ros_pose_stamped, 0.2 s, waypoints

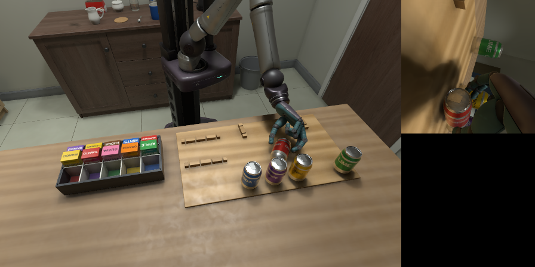R 631 35 52, 46 -73 -51, 85 53 0, 60, tips 16 8 125, 24 84 126, 6 83 125, -10 41 66, -21 39 60. Base. Camera 905 -419 623, -59 31 -74, 49 87 -3
pose: {position: {x: 0.6312, y: 0.0351, z: 0.0517}, orientation: {x: 0.419, y: 0.760, z: -0.240, w: 0.435}}
gripper: {position: 0.0604}
thumb: {thumb_x: 0.0155, thumb_y: 0.0083, thumb_z: 0.1249}
index: {index_x: 0.0240, index_y: 0.0843, index_z: 0.1256}
middle: {middle_x: 0.0059, middle_y: 0.0829, middle_z: 0.1254}
ring: {ring_x: -0.0098, ring_y: 0.0405, ring_z: 0.0659}
little: {little_x: -0.0210, little_y: 0.0385, little_z: 0.0597}
base: {forward: 0.0000, left: 0.0000, turn_left: 0.000}

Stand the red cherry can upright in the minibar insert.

pose: {position: {x: 0.6322, y: 0.0361, z: 0.0409}, orientation: {x: 0.419, y: 0.760, z: -0.240, w: 0.435}}
gripper: {position: 0.0538}
thumb: {thumb_x: 0.0145, thumb_y: 0.0113, thumb_z: 0.1249}
index: {index_x: 0.0240, index_y: 0.0812, index_z: 0.1256}
middle: {middle_x: 0.0059, middle_y: 0.0779, middle_z: 0.1255}
ring: {ring_x: -0.0101, ring_y: 0.0406, ring_z: 0.0663}
little: {little_x: -0.0208, little_y: 0.0386, little_z: 0.0597}
